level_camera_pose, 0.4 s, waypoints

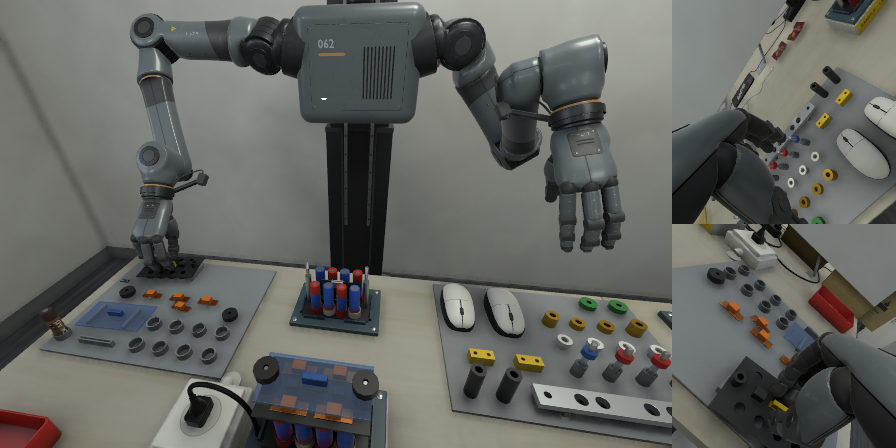R -380 411 531, 0 100 0, -3 0 -100, 14, tips 17 32 123, 25 62 124, 6 61 124, -13 40 67. L 355 244 410, 28 96 10, 21 -16 96, 96, tips 17 13 122, 29 -106 123, 6 -107 125, -18 -107 121. Base. Camera 1190, -1 52 85, 100 2 0
R405603383500600500497500400014t500500500i500500500m500500500r500500500 L589561353528596510521484596096t500500500i500500500m500500500r500500500 B500500500

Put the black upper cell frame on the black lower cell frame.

R405603383500600500497500400010t500503501i500498500m500497500
